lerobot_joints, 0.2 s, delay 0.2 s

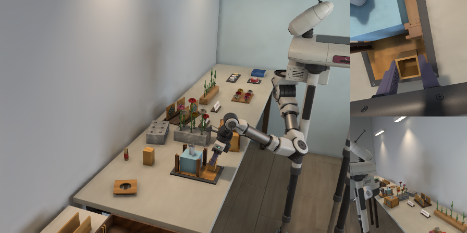R joints -115 58 67 108 115 100 21, 493 461 855, 30 8 -95, 0 -100 -9, 33. Torso joints 609. Base. Camera 135 1923 1742, 33 -86 -40, -93 -36 2
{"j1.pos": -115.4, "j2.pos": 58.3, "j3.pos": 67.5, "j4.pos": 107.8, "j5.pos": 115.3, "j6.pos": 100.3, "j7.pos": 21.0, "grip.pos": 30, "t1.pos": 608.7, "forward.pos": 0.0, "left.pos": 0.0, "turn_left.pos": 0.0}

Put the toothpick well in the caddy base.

{"j1.pos": -114.9, "j2.pos": 61.0, "j3.pos": 69.4, "j4.pos": 106.0, "j5.pos": 112.6, "j6.pos": 100.5, "j7.pos": 19.7, "grip.pos": 0, "t1.pos": 608.5, "forward.pos": 0.2, "left.pos": -0.1, "turn_left.pos": 0.0}
